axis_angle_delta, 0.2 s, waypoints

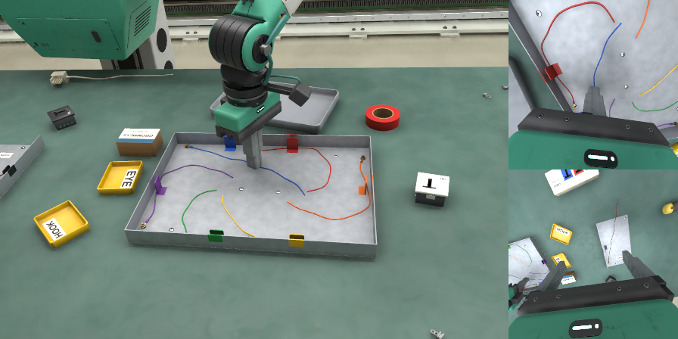R 567 113 219, 0 0 -100, 0 -100 0, 110. L 405 495 14, 0 1 -100, 92 -40 0, 0. Camera 1012 694 490, -75 -25 -61, -25 96 -8

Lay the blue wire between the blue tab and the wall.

right position: 0.0 0.0 0.0; rotation: 0.74 -0.67 0.02 0.1
left position: -1.9 -0.5 4.0; rotation: 0.01 -0.02 -1.00 9.5
